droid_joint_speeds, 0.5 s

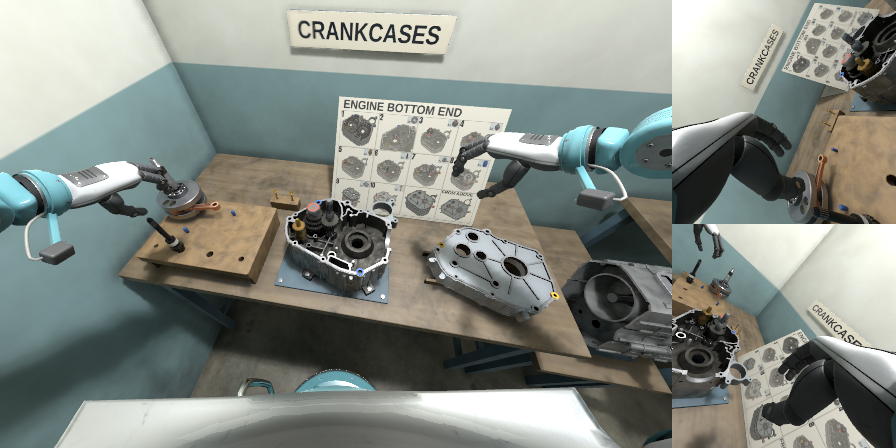R joints 66 82 -56 122 90 -41 -1, 473 -277 303, 23 18 -96, 74 60 29, 48, tips 15 15 125, 21 78 125, 4 78 126. L joints 79 95 -80 127 61 -29 10, 468 369 272, 41 10 -91, -78 55 -30, 44, tips 15 -17 124, 24 -76 126, 6 -76 125. Torso joints 315. Base. Camera 140 -2 604, 61 -1 -79, -2 -100 0

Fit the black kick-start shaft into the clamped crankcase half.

[0.00, 0.00, 0.00, 0.00, 0.00, 0.00, 0.00, 0.50, 0.000, 0.000, 0.000, 0.000, 0.000, 0.000, 0.000, 0.000, 0.000, -0.05, -0.11, 0.07, -0.53, 1.19, -0.30, -1.19, 0.54, 0.000, 0.000, 0.000, 0.000, 0.000, 0.000, 0.000, 0.000, 0.000, 0.000, 0.000, 0.000, 0.000]
